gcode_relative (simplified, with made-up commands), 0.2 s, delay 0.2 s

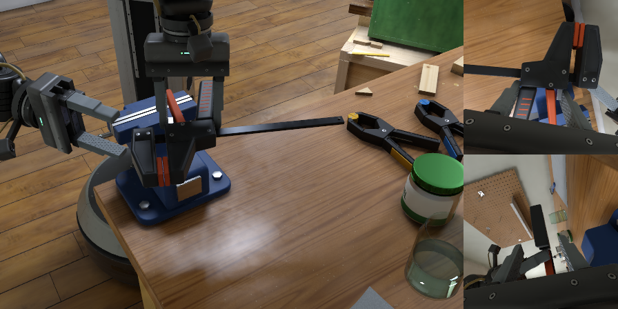R 668 256 165, 21 98 -4, -7 -3 -100, 60. L 617 356 172, 19 4 -98, 26 -97 1, 66. Camera 1181 550 620, -73 -17 -66, -23 97 0

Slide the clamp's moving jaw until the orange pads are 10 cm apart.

T1 G91 G1 X5.2 Y17.4 Z-2.1
T2 G91 G1 X0.0 Y0.0 Z0.0 A0.0 B0.0 C0.0 S55.6
